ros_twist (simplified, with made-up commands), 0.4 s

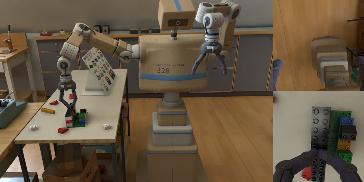R 309 -583 91, 0 -1 -100, -11 99 -1, 0, tips 0 -7 146, 0 4 146. L 387 129 293, 0 0 -100, 0 -100 0, 126, tips 0 75 146, 0 -74 147. Base. Camera 1529 -171 666, -93 -4 -38, -3 100 -3

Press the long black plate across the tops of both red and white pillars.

right_twist: {linear: {x: -0.002, y: 0.003, z: -0.025}, angular: {x: 0.00, y: 0.00, z: 0.00}}
right_gripper: {position: 0.000}
right_thumb: {thumb_x: 0.000, thumb_y: 0.048, thumb_z: -0.029}
right_index: {index_x: 0.000, index_y: -0.065, index_z: -0.050}
left_twist: {linear: {x: -0.001, y: 0.001, z: 0.000}, angular: {x: 0.00, y: 0.00, z: 0.00}}
left_gripper: {position: 0.126}
left_thumb: {thumb_x: 0.000, thumb_y: 0.000, thumb_z: 0.000}
left_index: {index_x: 0.000, index_y: 0.000, index_z: 0.000}
cmd_vel: {linear: {x: 0.000, y: 0.000}, angular: {z: 0.000}}
